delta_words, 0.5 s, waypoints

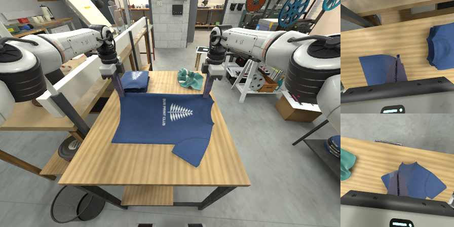R 181 359 491, 0 100 0, -1 0 -100, 4. L -251 360 499, 0 100 0, 0 0 100, 4. Base. Head 0 45. Camera 1280, 0 71 71, 100 0 0

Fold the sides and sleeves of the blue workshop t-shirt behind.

R right 1 up 28 close 3 L up 28 tipaway 0 close 1 B500500500
